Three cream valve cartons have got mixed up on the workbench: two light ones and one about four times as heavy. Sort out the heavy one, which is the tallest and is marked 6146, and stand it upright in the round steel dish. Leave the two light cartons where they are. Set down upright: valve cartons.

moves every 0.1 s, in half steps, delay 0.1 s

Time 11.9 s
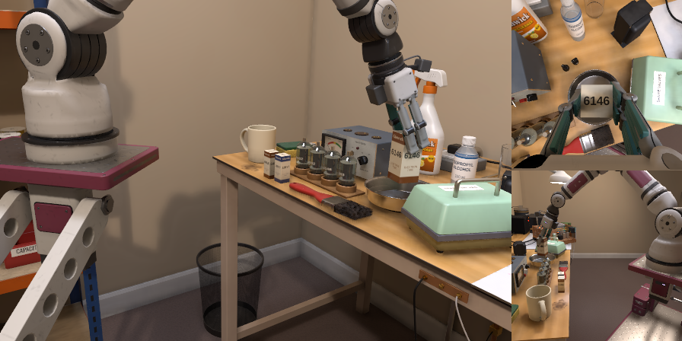C517 R576546465540591511526500404043e486437431

hold
R497500500
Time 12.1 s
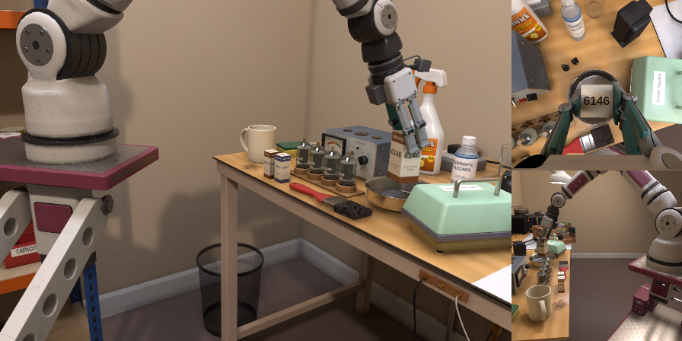C517 R576546465540591511526500404043e486437431

R498516504
R498534510
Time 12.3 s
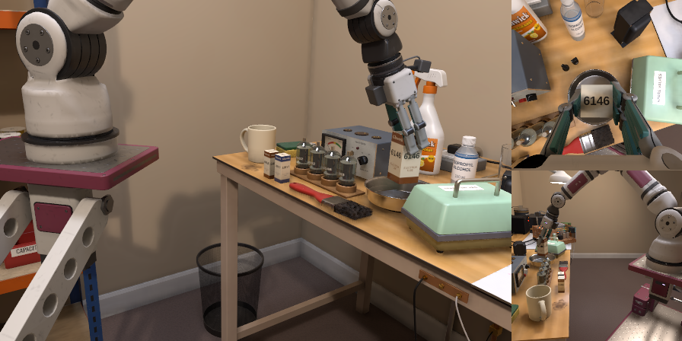C517 R576547465540591511526500404043e486437431

R498538510
R497534505
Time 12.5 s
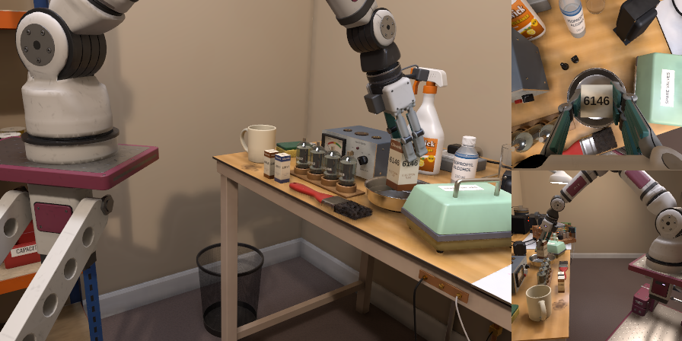C517 R576552466540591511526500404043e488439433

R496524501
R497516500
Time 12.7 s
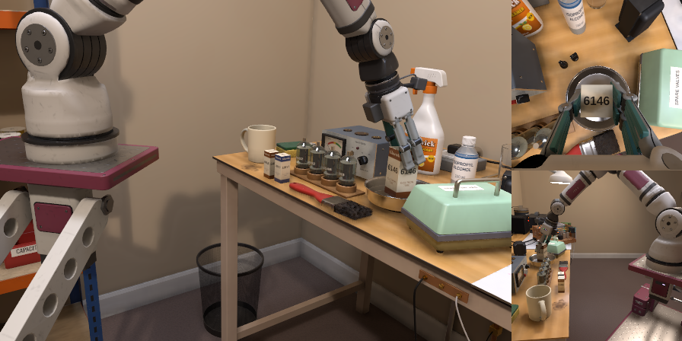C517 R576556466540591511526500404043e490441434

R499506498
hold
